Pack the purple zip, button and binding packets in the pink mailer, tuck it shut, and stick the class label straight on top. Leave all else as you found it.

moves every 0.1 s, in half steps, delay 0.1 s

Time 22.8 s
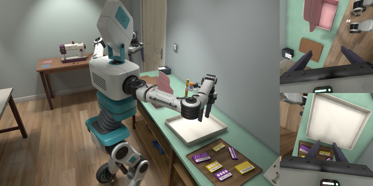C530 R593692492499600500584500554055e550628430 L491656646511599511433516428128e413610653

R562528425498536499500
R565528425498538499500
R565528425499538497500
R564528426499536497500
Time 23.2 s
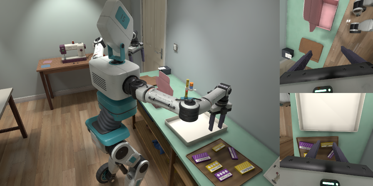C530 R607698475499600500596501528055e549629429 L491656647511599511433516428128e413610653

R564526426498536499500e513494515 Le500500500
R561526427498536499500
R558522435499534497500
R544520450499524497500
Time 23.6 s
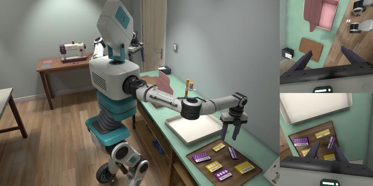C530 R621704459499600500600501500055e552628432 L491656647511599511433516428128e413610653

R531512468499516497500
R514506485
hold
R499500502500500500500
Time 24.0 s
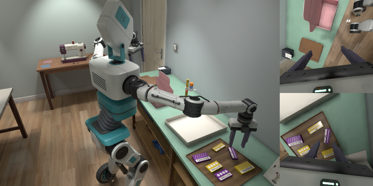C530 R628707451500600500599500487055e555629436 L491656647511599511433516428128e413610653

hold
hold
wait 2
R501510503
R502522505
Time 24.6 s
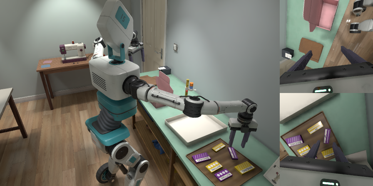C530 R628707451500600500599500487055e555629436 L491656646511599511433516428128e413610653

R503540512500498500500
R503554517500496500496
R501558516
R501556512500498500500
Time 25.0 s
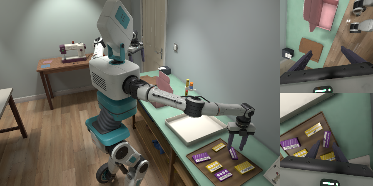C530 R628717454500600500599500488055e557631439 L491656646511599511433516428128e413610653

R500544509
R500532504
R501520503501500498496
R500512500
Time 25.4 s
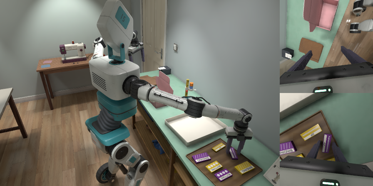C530 R628726455500600500599500489047e558634442 L491656646511599511433516428128e413610653

R501506498500500500496
hold
hold
R500498500500500500496
